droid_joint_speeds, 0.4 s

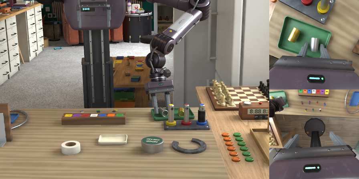R joints 155 14 -116 127 -43 45 -152, 308 -7 360, 0 0 -100, 0 -100 0, 110. L joints 66 54 -98 101 -52 -35 141, 487 254 22, 33 8 -94, 24 -97 0, 42. Torso joints 791. Camera 2217 -13 615, -96 9 -28, 10 100 -2

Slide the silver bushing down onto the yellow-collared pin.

[0.00, 0.00, 0.00, 0.00, 0.00, 0.00, 0.00, 0.00, 0.00, 0.01, 0.00, 0.00, 0.01, 0.01, -0.02, 0.98, 0.000]
